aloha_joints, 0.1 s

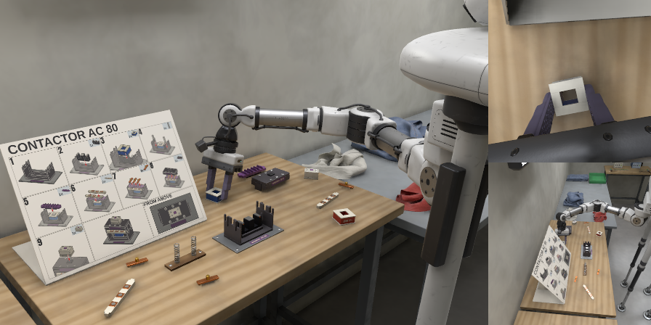R joints 18 91 -89 77 -77 82 -57, 786 264 879, -11 24 -96, 90 43 1, 44. Torso joints 604. Base. Camera -334 789 1465, 82 -44 -37, -47 -88 2
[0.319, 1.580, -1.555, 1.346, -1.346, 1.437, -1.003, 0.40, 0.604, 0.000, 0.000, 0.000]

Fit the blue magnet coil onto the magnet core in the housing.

[0.332, 1.627, -1.520, 1.381, -1.312, 1.473, -0.965, 0.34, 0.604, 0.000, 0.000, 0.000]
